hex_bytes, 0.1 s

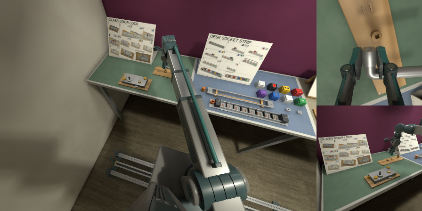R 52 655 736, -3 97 22, 54 -17 82, 22. Camera 1642, 0 86 50, 100 0 0

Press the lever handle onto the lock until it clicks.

8B47827E271C7DB67AFFF
